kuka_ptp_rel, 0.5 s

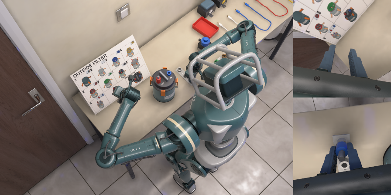R joints 76 51 -107 121 -112 71 -111, 341 -184 39, -1 2 -100, -12 99 2, 22. L joints 85 69 -76 134 -116 86 -1, 436 263 263, 54 5 -84, -76 -41 -51, 30. Torso joints 430. Base. Camera -219 553 1655, 36 -25 -90, -65 -76 -5

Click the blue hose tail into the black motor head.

R: PTP_REL {A1 1.73, A2 -0.10, A3 -1.21, A4 0.55, A5 0.77, A6 -0.10, A7 -24.52}
R: GRIP(0.0)
L: PTP_REL {A1 -0.03, A2 0.01, A3 -0.02, A4 0.05, A5 -0.06, A6 -0.01, A7 0.05}
